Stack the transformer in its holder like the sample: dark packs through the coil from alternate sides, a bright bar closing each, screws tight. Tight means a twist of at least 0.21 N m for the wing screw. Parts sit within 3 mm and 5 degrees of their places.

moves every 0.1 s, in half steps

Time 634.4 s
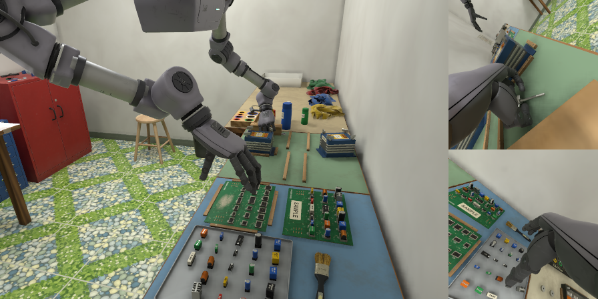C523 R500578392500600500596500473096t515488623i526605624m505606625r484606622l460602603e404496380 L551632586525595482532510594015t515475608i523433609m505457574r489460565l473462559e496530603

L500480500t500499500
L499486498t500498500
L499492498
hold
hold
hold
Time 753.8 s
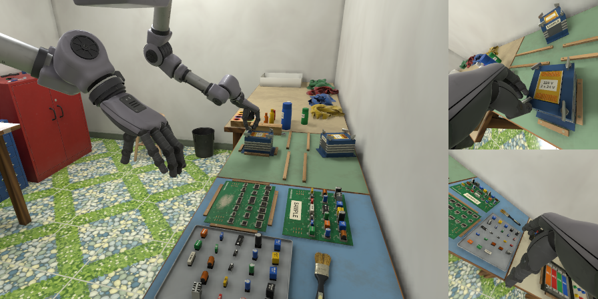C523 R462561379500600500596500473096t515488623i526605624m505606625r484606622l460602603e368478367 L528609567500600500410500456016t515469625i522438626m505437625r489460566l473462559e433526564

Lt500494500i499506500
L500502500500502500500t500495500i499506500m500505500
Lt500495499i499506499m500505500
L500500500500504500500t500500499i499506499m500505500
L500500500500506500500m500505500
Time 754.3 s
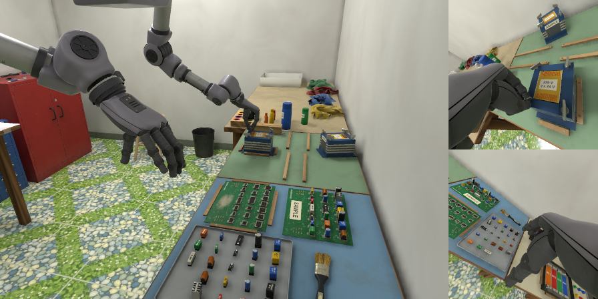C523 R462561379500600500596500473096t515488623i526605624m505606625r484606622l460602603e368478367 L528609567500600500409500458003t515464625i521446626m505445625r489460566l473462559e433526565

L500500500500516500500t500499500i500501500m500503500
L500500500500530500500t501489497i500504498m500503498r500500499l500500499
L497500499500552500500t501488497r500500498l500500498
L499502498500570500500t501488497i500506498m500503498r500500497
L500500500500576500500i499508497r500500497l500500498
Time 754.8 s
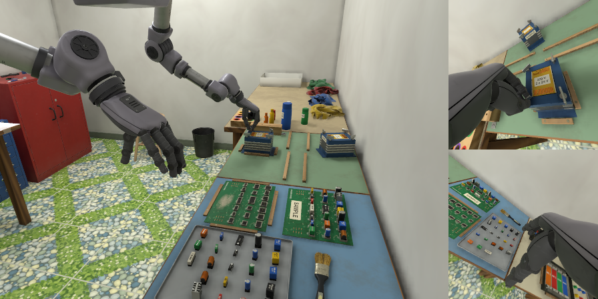C523 R462561380500600500596500473096t515488623i526605624m505606625r484606622l460602603e368478367 L528609566500600500400500494000t516461624i521446626m505447624r489460564l473462557e433522572

L500500500498578501500t500489497i499509497
L500502500498576501500t500488496i499510496m500504498r500499498l500499498
L498502501500576500500t501486495i499511496m500505498
L498502501500578500500
L498502501499580503500t501484494i499512495m500506497r500500499l500500499
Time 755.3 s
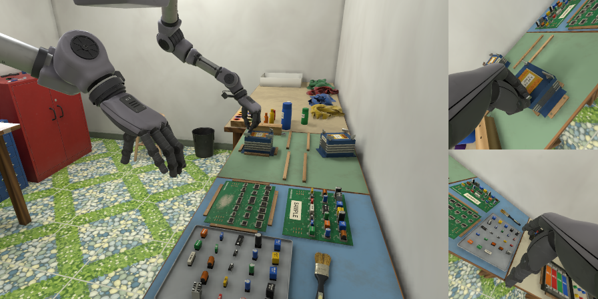C523 R463561380500600500596500473096t515488623i526605624m505606625r484606622l460602603e368478367 L528609566500600501417500556000t516461624i521446626m505448625r488459561l473461555e444514588

L500502500499590503500
L500500500498596501500t501482493i499513494m500507496r500500499l500500499
L498500501498600501500
L498500501499602503500t501480492i499514494r500500499
L500500500499604503500
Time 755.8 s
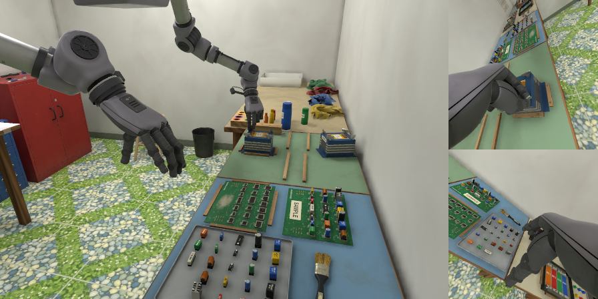C523 R463561380500600500596500473096t515488623i526605624m505606625r484606622l460602603e367478367 L527609566501600500498500600000t515461624i521446625m505448624r488459560l473461554e463516586

L500500500499604503500t502478491i499516494m500508496r500499498l500499499
L498500501501600502500
L498500501501602502500t502476490i499517493m500509495
L500500500501600502500t503475489m500510495l500500499
L500500500503596503500
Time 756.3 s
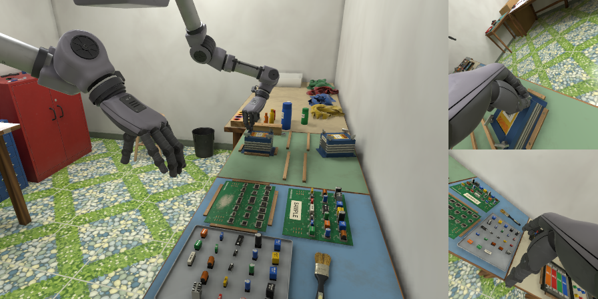C523 R463561380500600500596500473096t515488623i526605624m505606625r484606622l460602603e367478367 L527609567501600498581500559000t515460624i521447626m505448625r488458558l472460553e479526568

L500500500503574503500t503473487i499518491m500511494r500500499l500500499
L500500500503552501500
L500500500503528501500t503471486i498519491
hold
Lt504470485i498520491m500512493r500499499l500499499
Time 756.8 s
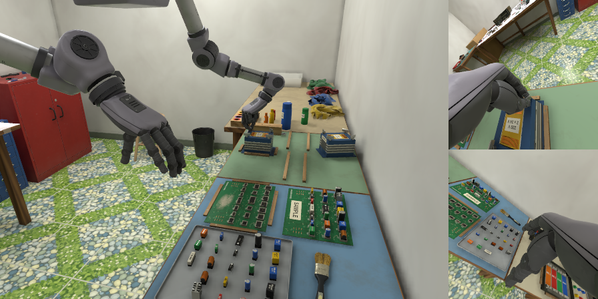C523 R463561379500600500596500473096t515488623i526605624m505606625r484606622l460602603e367478367 L527609567500600500598500521000t515460624i521447626m505448625r488458557l472460552e481529559

hold
L500500500500496500500t502480492i499513495m500508496l500500499
L500500500500486500500t500495499i500503499m500502499r500501501l500501501
L499500498500476500500t500501500i500499500m500499500
L499500498500468500500
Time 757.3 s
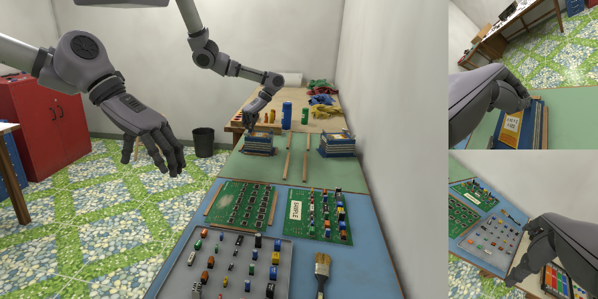C523 R463561380500600500596500473096t515488623i526605624m505606625r484606622l460602603e368478367 L527609567500600500595501531000t515462625i521446626m505447625r488458557l472460552e481529561

L500498500500462500500t500500499i500499499m500500499
L500488500500456500500t500500499i500498499m500500499
L500480500502446499500t500503499i500496500m500497499
L500478500499430498500t500507499i501491500m500493499r500501503l500501502
L500484500499414498500t500508500i501491500m500491499r500501505l500501504
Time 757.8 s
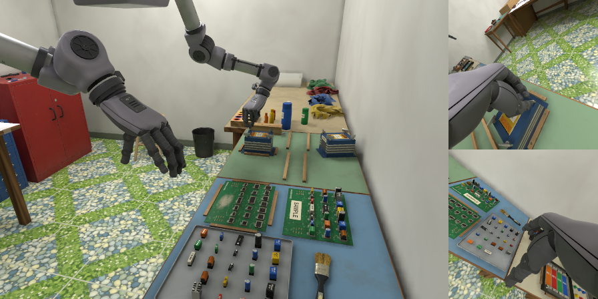C523 R463561379500600500596500473096t515488623i526605624m505606625r484606622l460602603e368478367 L527606566500600501569499572008t515466624i521442625m505442624r488458558l472461553e475524573

L500492500500406500500t500505501i501494500m500493501r500502506l500501505
L500498500497402499500m500497501r500501505l500501504
L500500500497398499500r500501504l500501503
L501500502499398498500
L502500499499400498500
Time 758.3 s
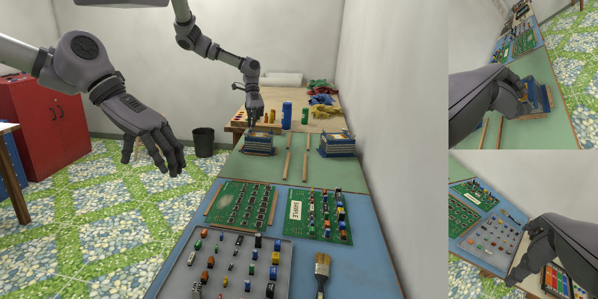C523 R463561380500600500596500473096t515488623i526605624m505606625r484606622l460602603e368478367 L527605566499600501493499600020t515471625i522436625m505436625r489460565l473462558e460512591

L500500500499400498500l500500501
L500500500501408497500
L500500500501414497500
L502500499501420497500
L502500499501422496500
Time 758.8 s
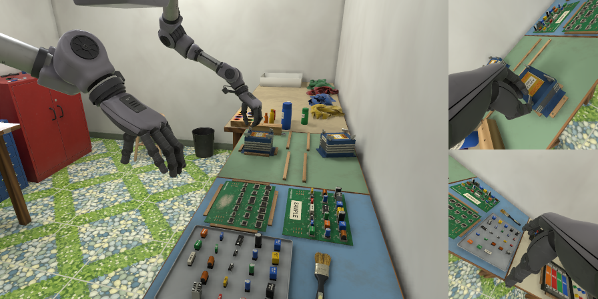C523 R462561380500600500596500473096t515488623i526605624m505606625r484606622l460602603e368478367 L528605567498600500415498553020t515471625i522436625m505436625r489460566l473463560e442512589

L501500497501422496500
L499500498503422497500
L500502500504422499500
L502504499502426499500
L502506499502438499500
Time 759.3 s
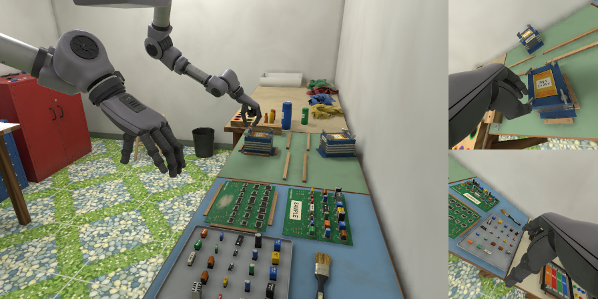C523 R462561379500600500596500473096t515488623i526605624m505606625r484606622l460602603e367478367 L528605566499600499401499484020t515471625i522436625m505436625r489460566l473463560e432521573

L501514502504458499500
L500524500
L500522500
L500510500500500500500
hold
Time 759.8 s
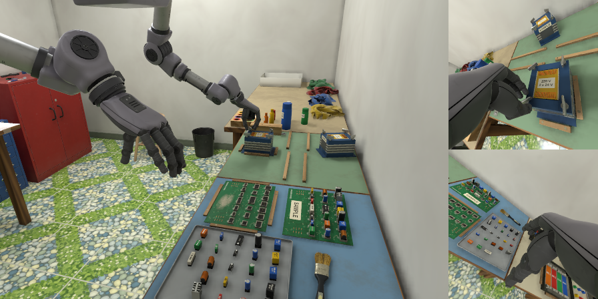C523 R463561380500600500596500473096t515488623i526605624m505606625r484606622l460602603e367478367 L528609566500600500406500465020t515471625i522436625m505436625r489460566l473463560e432525566

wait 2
Lt500499500
Lt500495500i500504500m500504500
L501502502t500494500i500505500m500505500
L501502502500502500500t500494500i500505500m500505500
Lt500495500i499505500m500505500
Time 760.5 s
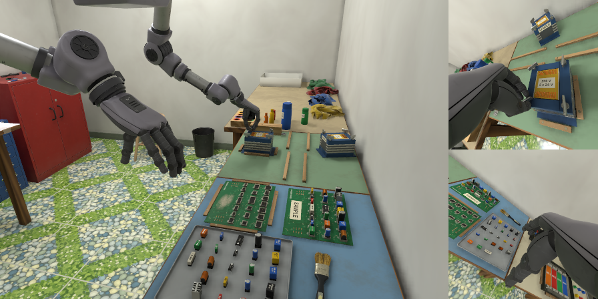C523 R462561380500600500596500473096t515488623i526605624m505606625r484606622l460602603e368478367 L528610567500600500406500466009t515465625i522441625m505441625r489460566l473463560e432525566

Lt500499500i499505500m500505500
L502500499500502500500i499506500m500505500
L502500499500504500500i499506500m500505500
L500500500500506500500t500497499i500501499m500501499
L500500500500516500500t501490497i500503498m500502498r500500499l500500499
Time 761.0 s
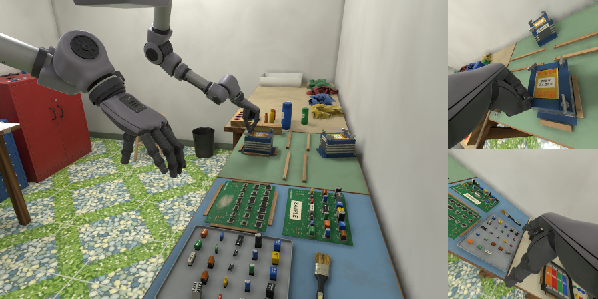C523 R463561379500600500596500473096t515488623i526605624m505606625r484606622l460602603e368478367 L528609567500600500404500470003t515465625i521446626m505446625r489460566l473463560e432525567

L500500500500530500500r500499498l500500498
L500500500500550500500t501491498i500504499m500503499
L500500500500566500500i500505498r500499498l500499498
L500500500500572500500
L500500500498574501500i500506498r500500499
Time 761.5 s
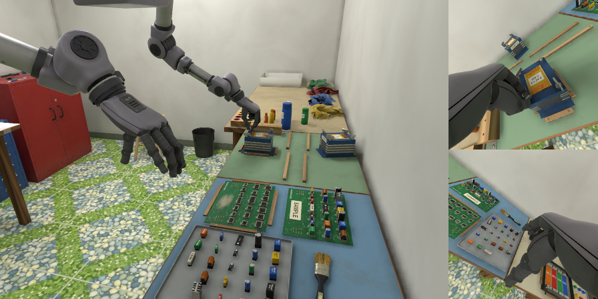C523 R462561379500600500596500473096t515488623i526605624m505606625r484606622l460602603e368478367 L528610566500600501403500524000t515462624i521445625m505448624r489459563l473462557e435520576

L500500500498576501500
L498502501500576500500
L498502501500578500500
L500500500499580503500
L500500500499588503500
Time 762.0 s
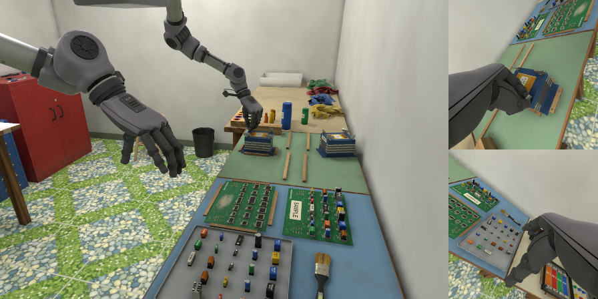C523 R462561380500600500596500473096t515488623i526605624m505606625r484606622l460602603e368478367 L528609566500600502445499583000t516462624i521445626m505448624r489459563l473462557e449513590

L500500500499596503500t499494498
L498500501499598503500
L498500501499598503500t498492497i499508497m500502499r500500499l500500499
L498500501499598503500
L498500501499598503500t499490496i499510496m500503498
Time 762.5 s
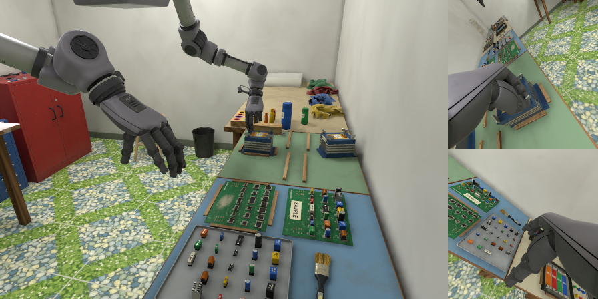C523 R462561380500600500596500473096t515488623i526605624m505606625r484606622l460602603e367478367 L527609567501600500533499595000t515461624i521444626m505448624r489459562l473462556e468519582

L498500501501598502500
L498500501501598504500t500488496i499511496m500503498r500500499l500500499
L501500502501600504500t500487496
L501500502501590504500t500486495i499512495m500504498r500500498
L498500501503572501500t500485494i499514494l500500499
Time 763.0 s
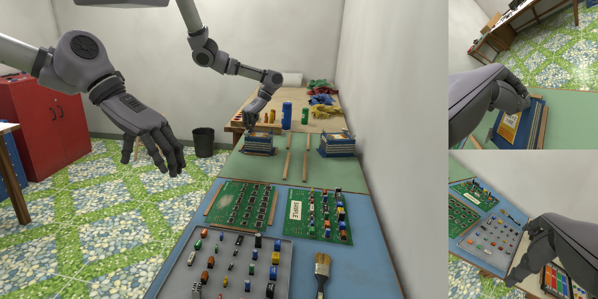C523 R463561379500600500596500473096t515488623i526605624m505606625r484606622l460602603e367478367 L527609567500600499593500536000t516461624i521444626m505449623r489459560l473462555e480528563

L498500501503550501500
L498500501503524501500t500483493i499515494m500504498r500499499
Lt500481493m500504498l500499499
hold
Lt500479491i499516493m500505497r500500499
L501500502500498500500t500487495i499510496m500503498
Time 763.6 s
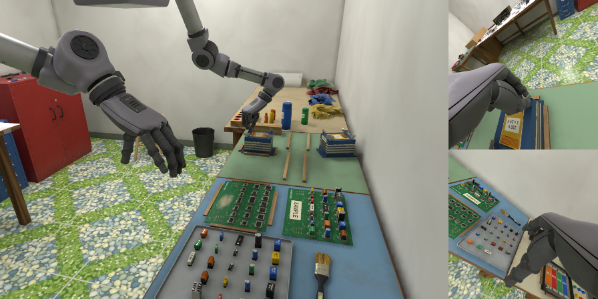C523 R463561379500600500596500473096t515488623i526605624m505606625r484606622l460602603e368478367 L527609567500600500598500522000t516461624i521445626m505450623r488458559l472461554e481529559

L498500501500488500500t500498499i500502499m500501499r500500501
L498500501500476500500t500501500i500499500m500499500r500500501
L500500500500468500500t500501500
L500496500500462500500t500501500i500499500m500499500
L498490501500458500500t500501500i500499500m500499500
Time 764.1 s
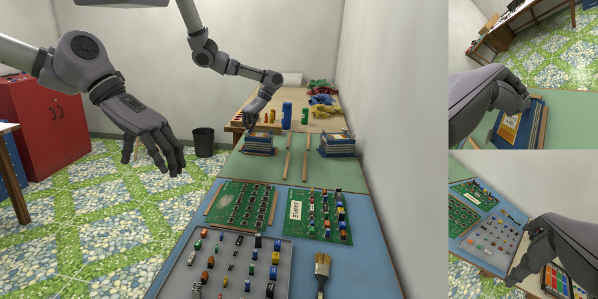C523 R463561379500600500596500473096t515488623i526605624m505606625r484606622l460602603e368478367 L527609567500600500590500544003t516463624i521443626m505448624r488458559l472461554e480528564

L501484502500450500500t500504500i500496500m500496500
L500480500499436498500t500508500i501492500m500490501r500501503l500501503
L502480499497422499500t500507500m500489501r500501504l500501504
L500490500497410499500t500503500i500496500m500493501r500501505l500501504
L502496499497402499500l500501503
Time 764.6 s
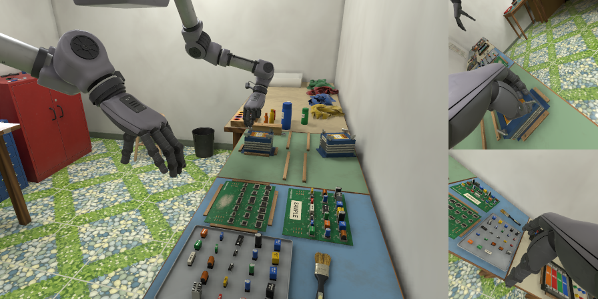C523 R463561380500600500596500473096t515488623i526605624m505606625r484606622l460602603e368478367 L528605567500600501545499589019t515470624i522436626m505436625r489459563l473462557e471520580

L499500498497400499500r500500502
L500500500499402498500r500500501
L502500499499402498500l500500501
L502500499499404498500
L500500500499408498500r500500501
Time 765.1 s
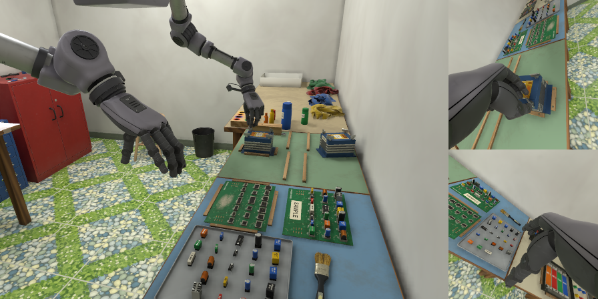C523 R463561380500600500596500473096t515488623i526605624m505606625r484606622l460602603e368478367 L528605567499600501455499589019t516470624i522436626m505436625r489460565l473462559e454509593

L500500500499414496500
L502500499501418496500
L501500497501424497500
L503498497501426497500
L504500499501424497500
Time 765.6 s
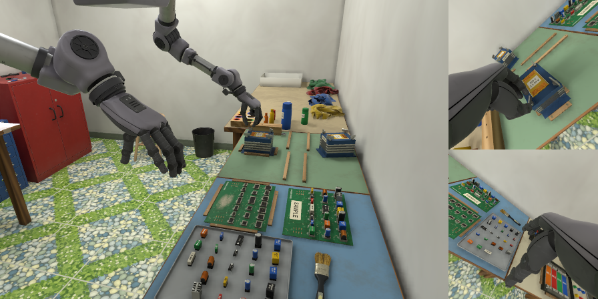C523 R462561380500600500596500473096t515488623i526605624m505606625r484606622l460602603e368478367 L528605567499600499406499534019t516470624i522436626m505436625r489460566l473462560e437514585

L501502497501424497500
L499502498502416499500
L502500499504408499500
L503502501503422497500
L503508501501440497500
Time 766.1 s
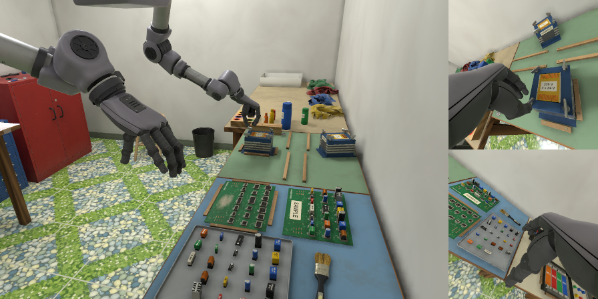C523 R462561379500600500596500473096t515488623i526605624m505606625r484606622l460602603e367478367 L528605567500600499409500459019t516470624i522436626m505436625r489460566l473462560e431524567

L501518502502466499500
L502524499
L500518500
L500506500500500500500
hold
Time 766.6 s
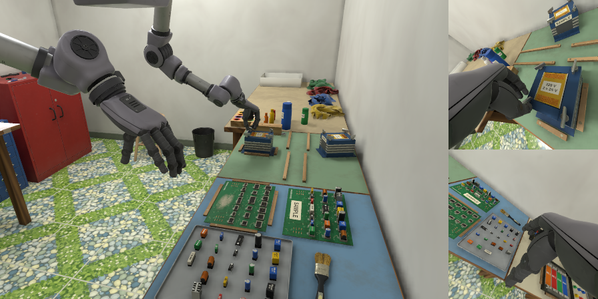C523 R462561380500600500596500473096t515488623i526605624m505606625r484606622l460602603e367478367 L528609567500600500416500446019t516470624i522436626m505436625r489460566l473462560e433527562

hold
Lt499498500i500504499m500502500
Lt499495500i499506499m500504500
Lm500504500
L497502499500502500500t500496500i500504500m500504500
Lt500496500i500504500m500504500
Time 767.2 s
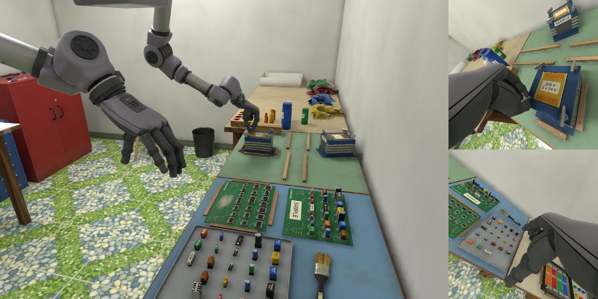C523 R463561380500600500596500473096t515488623i526605624m505606625r484606622l460602603e368478367 L528610567500600500415500447008t515465624i521442625m505441625r489460566l473462560e433527562

L500500500500502500500t500496500m500504500
L502498499500504500500t500496500i500504500m500504500
L500500500500506500500t500501500i500504500m500504500
L500500500500516500500i500503500m500505500
L500500500500530500500t501497499i500501500m500499500
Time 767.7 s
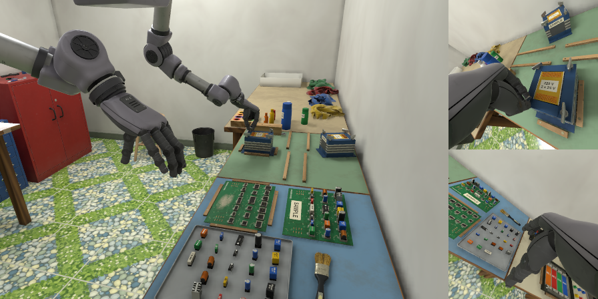C523 R463561380500600500596500473096t515488623i526605624m505606625r484606622l460602603e368478367 L528609566500600500411500455003t515464625i521445626m505447625r489460566l473462560e433527563

L498502501500556500500t502485495i500506497m500504497r500500498l500500499
L497502499500578500500t503474490i499512495m500508495r500500497l500500497
L499500498500580500500t503475490i499515494m500510495
L499500498500576500500t502474488i498519492m500509495r500500497
L499500498500572500500t502471486i498522490m500510494r500500497l500500498
